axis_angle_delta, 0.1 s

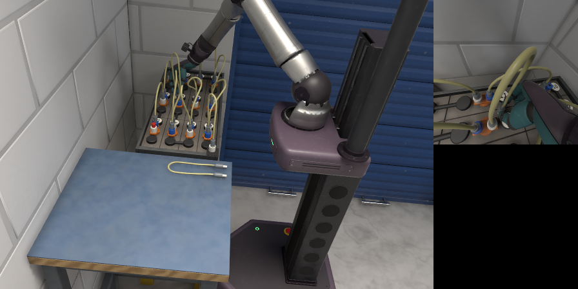R 507 -349 46, 7 44 -89, 83 -52 -19, 1, tips 15 35 124, 18 59 125, 7 45 63, -10 41 57, -22 41 51. Base. Camera 344 962 792, -2 -79 -61, -100 -5 9

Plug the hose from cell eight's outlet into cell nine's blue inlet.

position: 0.0 -0.1 3.1; rotation: -0.92 -0.38 -0.07 6.8; gripper: 0.0; thumb: 0.2 1.8 -0.7; index: 0.1 -1.8 -0.7; middle: 0.0 0.0 0.0; ring: 0.0 0.1 0.0; little: 0.0 0.0 0.0
base: 0.0 0.0 0.0
